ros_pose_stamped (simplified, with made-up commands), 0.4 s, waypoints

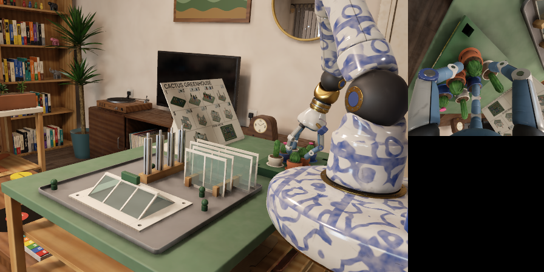R 323 -342 96, 31 5 -95, 93 17 32, 53, tips 0 -35 146, 30 18 146, -29 17 146. Base. Camera -59 727 410, 56 -79 -25, -80 -59 6
pose: {position: {x: 0.3230, y: -0.3416, z: 0.0965}, orientation: {x: 0.634, y: 0.756, z: 0.121, w: 0.106}}
gripper: {position: 0.0530}
thumb: {thumb_x: 0.0000, thumb_y: -0.0349, thumb_z: 0.1463}
index: {index_x: 0.0302, index_y: 0.0175, index_z: 0.1463}
middle: {middle_x: -0.0292, middle_y: 0.0167, middle_z: 0.1459}
base: {forward: 0.0000, left: 0.0000, turn_left: 0.000}

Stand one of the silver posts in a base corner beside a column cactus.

pose: {position: {x: 0.3229, y: -0.3415, z: 0.1189}, orientation: {x: 0.634, y: 0.756, z: 0.121, w: 0.105}}
gripper: {position: 0.0555}
thumb: {thumb_x: 0.0000, thumb_y: -0.0363, thumb_z: 0.1463}
index: {index_x: 0.0309, index_y: 0.0177, index_z: 0.1462}
middle: {middle_x: -0.0307, middle_y: 0.0170, middle_z: 0.1459}
base: {forward: 0.0001, left: 0.0001, turn_left: 0.000}
